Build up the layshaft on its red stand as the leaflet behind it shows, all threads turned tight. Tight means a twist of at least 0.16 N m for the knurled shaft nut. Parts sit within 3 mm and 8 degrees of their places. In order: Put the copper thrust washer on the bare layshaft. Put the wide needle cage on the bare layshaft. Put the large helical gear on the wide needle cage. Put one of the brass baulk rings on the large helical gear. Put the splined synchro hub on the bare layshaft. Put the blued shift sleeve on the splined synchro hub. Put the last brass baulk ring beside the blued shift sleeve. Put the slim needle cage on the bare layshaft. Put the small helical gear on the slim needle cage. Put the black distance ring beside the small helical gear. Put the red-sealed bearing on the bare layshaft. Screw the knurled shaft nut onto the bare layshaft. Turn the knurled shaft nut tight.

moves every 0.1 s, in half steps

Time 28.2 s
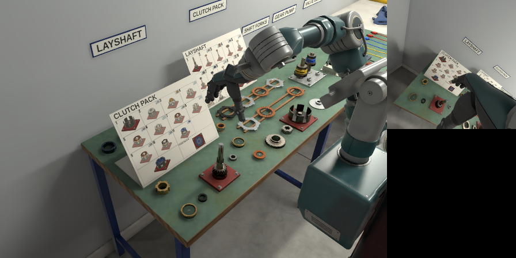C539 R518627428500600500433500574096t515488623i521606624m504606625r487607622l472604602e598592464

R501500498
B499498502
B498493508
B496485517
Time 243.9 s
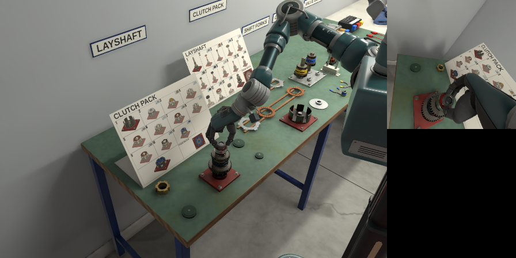C539 R521694470500600500400500499028t515523624i524566626m507566625r490540566l479539560e583607535

R501502496501578498500t503529491i498487496m499489495r500500497l501500497
R501500496501602498500t504533488i497484495m499487495l501500497
R501500498500612500500t505532488i497483495m500487495r500500497l501501497e433528436
R501500498502614501500t506532488i497482494m500486495r500500497l501500498e434518426
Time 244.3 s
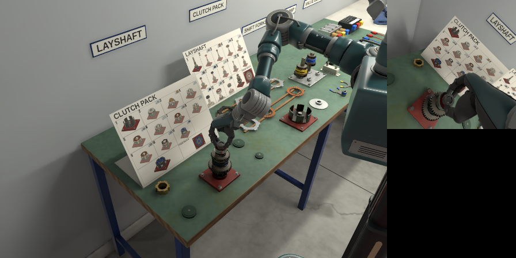C539 R522694470500600499421501561024t513526624i524565625m506565624r490540563l479539556e571613526

R500500500503614499500l500500498
R501500498503614499500t506530489i498484495m499488496r500500497l500500498
R501500498501614498500t506527491i498487496m499490496l500500498
R503500499501614498500t506523493i498489497m500492497r500501497l500501498
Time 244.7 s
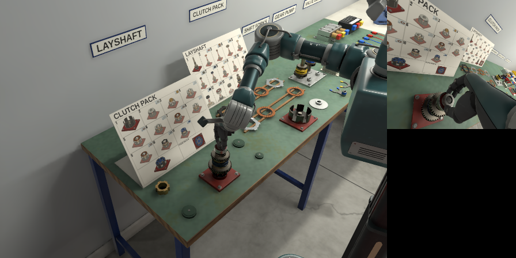C539 R522694470500600500491500600024t513526624i524565625m505564624r490540559l479540554e561620513

R503500499500614500500t505519494i498490497m500493497l500501498
R503500499500614500500t505517496i499491498m500495498
R501500498500614500500t504515496i499492497r499501498l500501499
R501500498501614498500t504516496i499491497e485444476
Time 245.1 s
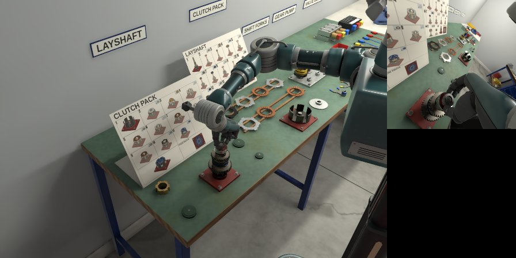C539 R522694470500600500567500574025t514525624i524565626m505565624r490541557l479541552e559629508

R501500498500614500500r499501499l500501499e489428488
R500498500502616501500t503524493i498488497m500493497r500502499
R502498501498616499500t505529490i497484495m500489495
R501498503498614499500t505531489m500488495
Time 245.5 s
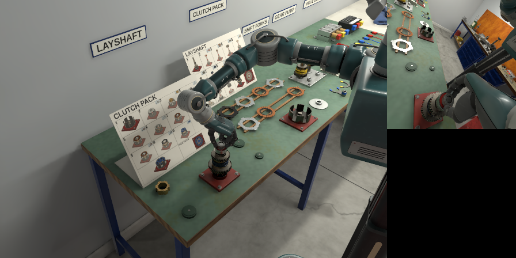C539 R522695470500600500600500500024t514526624i524565625m505564624r490543556l478542551e559622510

R504498501500614500500t506530489m500489495
R504498499500614500500t506529490
R503498499499614502500t507527491i498486495m500490496
R503498499499614502500t507524492i498487496m500491497
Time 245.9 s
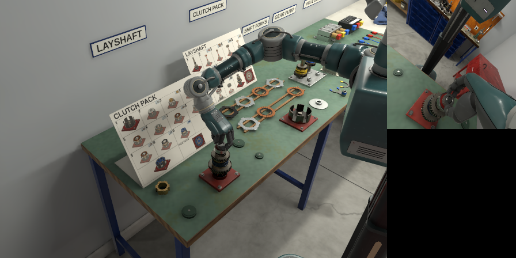C539 R522695470500600501568501427023t513526624i524565625m505564624r490543556l478542551e570625524

R503498499500616500500t506522494i498489497m501493498
R503498499498614499500t506520495
R503500499499608502500t506518495i498490497m501494497
R503500499499600502500t506516496i499491498m500494498
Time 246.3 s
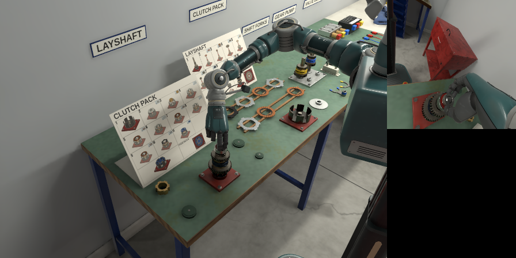C539 R521695470500600501494501400024t513526624i524566626m506565625r490543556l478542551e584621537

R503500497500572500500t506514497i499491498m500494498
R503498497498534499500t506516496i498490497m500493498
Ri498488497m500492497
Ri498489496
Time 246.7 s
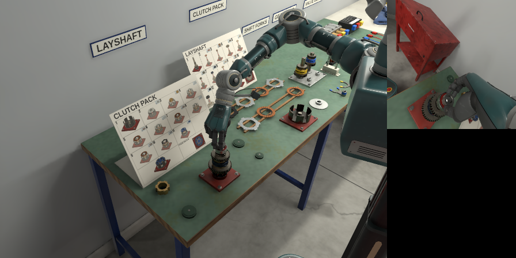C539 R521695470501600500462500408025t514526624i524566626m506565625r490543556l478542551e588616540

Rt505516496i498490497m500494498
Rt502508499i499495499m500497499
R505500497501498503500t500499500i500500501m500501500
R505500497502492501500i500501500
R503500497502486501500t500499500i500502500m500502500
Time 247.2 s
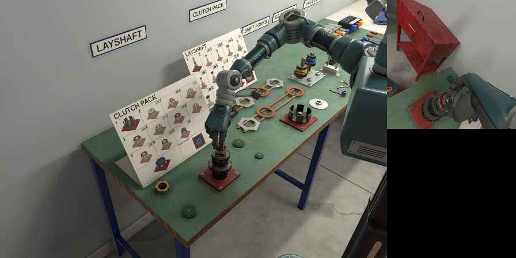C539 R522695470500600500464500407028t514524625i524567627m506567625r490543556l478542551e588616540

R501500496500468500500t501498500i500502500m500501500
R501500498500444500500t500497500i500503500m500503500
R501500498500420500500t501496500i500505500m500505500r500499502l500499501
R501500498499402502500t500498500i500504499m500505500r500498506l501498506
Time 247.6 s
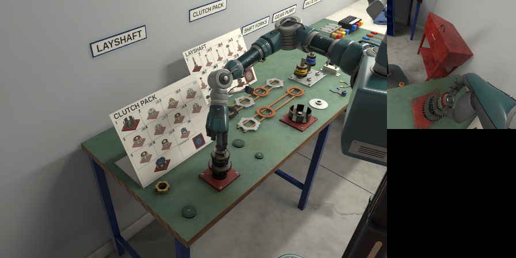C539 R522695470500600500501500400034t514522625i524571626m506570625r490543556l478542551e583622537

R501498496499392502500i500502499m500502500r500498504l500498504
R503498497500388500500r500499507l501498504
R503498497502388501500t500501500r500499505l501499503
R503500499502390501500r500499505l501499503
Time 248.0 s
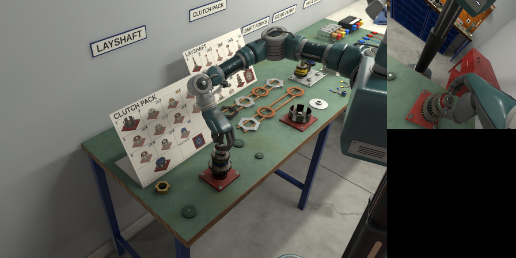C539 R522695470500600499573500431037t515521625i524572625m506573625r490541564l479539556e569626523

R503500499502390501500r500500502
R500500500502388501500r500500501l500500501
R500500500504388501500l500500501
R500500500504390501500e472476451
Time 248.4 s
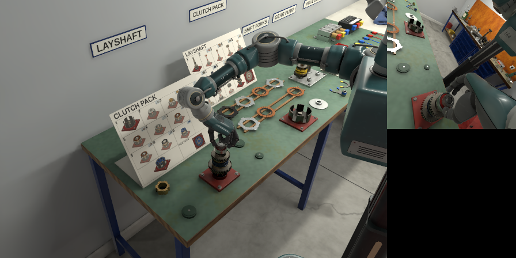C539 R522695470500600499600500505036t515521625i524572625m506573625r490540566l479538558e560624510

R500500500502390501500l500501501
R500498500502388501500
R501500498501388503500
R501500498501390503500
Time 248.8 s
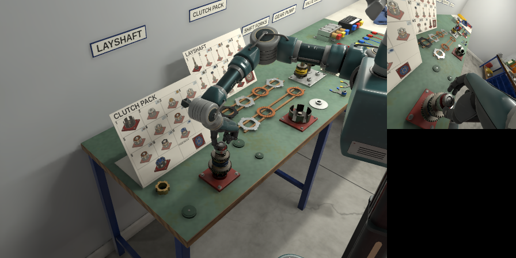C539 R522695470500600500564500576036t515521625i524572625m506573625r490540566l478539559e557618505

R501500498500390500500e506454506
R501498498500390500500
R501498498500390500500
R501500498500390500500
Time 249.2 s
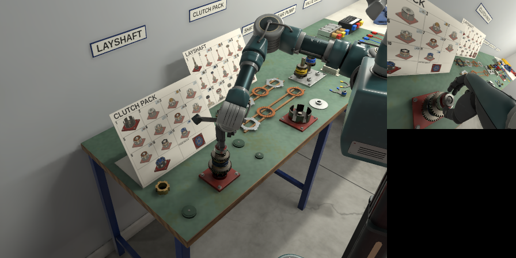C539 R521695470500600500489500599036t515521625i524572625m506573625r490540566l478539559e560609509

R501500498500390500500e538488559
R501498498499392502500
R501500498499392502500
R499498496499390502500
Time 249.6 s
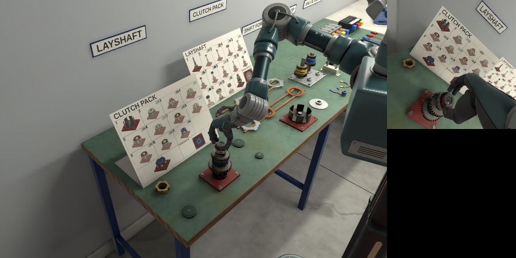C539 R521695470500600500420500561036t515521625i524572625m506573625r490540566l478539559e569604521

R499498496499390502500
R501498496500394500500e569494565
R501498498499418502500
R498498499499460502500
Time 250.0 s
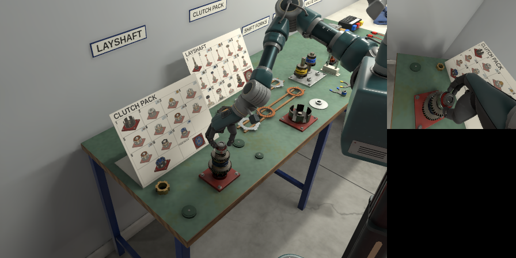C539 R522695470500600501400500491036t515521625i524572625m506573625r490540566l478539559e582602533

hold
hold
hold
Rt500506500i500495500m500495500e506514508
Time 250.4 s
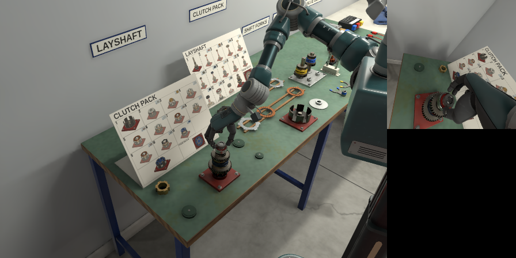C539 R522695470500600500401500487036t515521625i524572625m506573625r490540566l478539559e582601533

R501500498500502500500
R501500498500506500500m500495500e505522510
R499500497500514500500t500500499i500495500m500495500e500526506
R501500498500530500500t501513497i499495499m500495498r500500499l500500499
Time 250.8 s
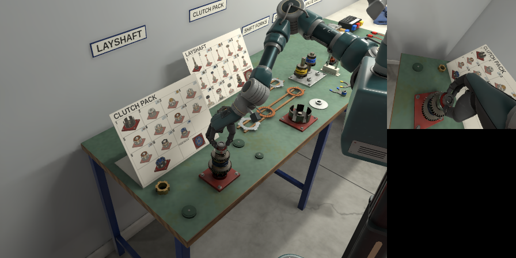C539 R522695470500600500400500492028t515524625i524567625m506567625r490540566l478539559e583606535

R501500498500550500500t503526492i498490497m500490496r500500497l501500497
R501500496500578500500t504536487i498486495m500487494
R499500497500602500500t505534487i498485495r500500497
R498500499502612501500t505534487i498483495m499485494r500500497l501500498
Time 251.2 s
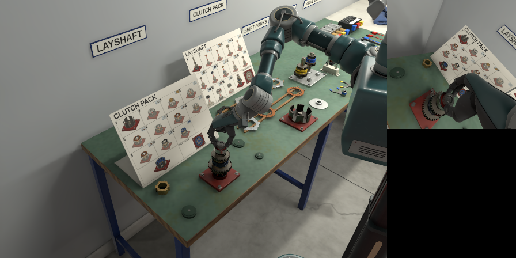C539 R522695470500600499410500543024t514527624i524566625m507566625r490540563l479539557e575612529

R498500499503614499500t505532487i497485495m499486494l500500498e434520426
R500500500503614499500t505530489i497487496m499487495r500500497l500500498
R500500500503614499500t505526491i498489497m500490496r500500497l500500498
R502500501501614498500t505523493i499490498m500491497l500501498
